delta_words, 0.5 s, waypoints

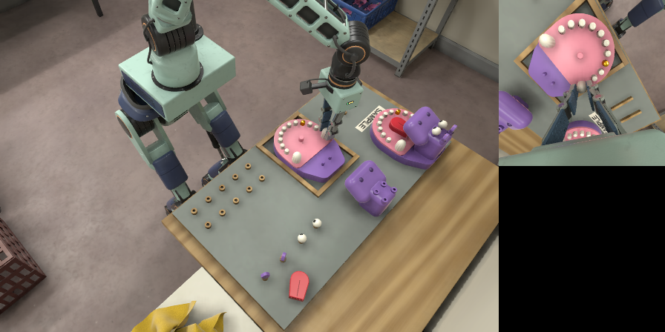R 210 784 610, 0 100 0, -39 0 92, 22. Base. Camera 865, 0 85 53, 100 0 0

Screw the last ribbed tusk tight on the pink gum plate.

R down 2 away 1 ccw 62 open 15 B500500500
